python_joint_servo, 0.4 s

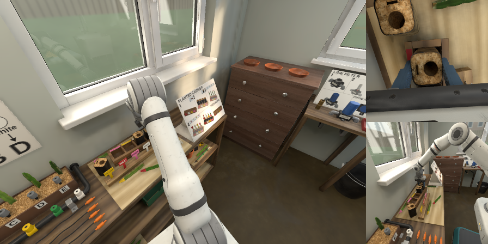R joints 8 45 85 -16 49 86, 678 -130 93, 2 -21 -98, -99 -11 0, 50. Torso joints 408. Camera -7 100 730, 63 -45 -64, -59 -81 0
arm.servo_j([0.135, 0.779, 1.476, -0.275, 0.852, 1.502])
arm.gripper.move(0.050)
torso.move(0.408)

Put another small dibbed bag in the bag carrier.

arm.gripper.move(0.065)
